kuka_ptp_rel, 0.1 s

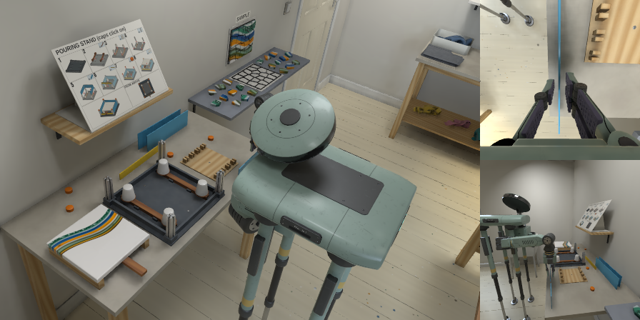R joints 114 105 -80 96 -73 98 -107, 451 -457 942, 0 0 -100, 100 2 0, 20. Torso joints 609. Base. Camera -205 956 2085, 36 -70 -62, -84 -54 11

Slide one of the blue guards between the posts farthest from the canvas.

PTP_REL {A1 0.09, A2 -0.51, A3 -0.52, A4 0.45, A5 -0.53, A6 -0.54, A7 0.14}
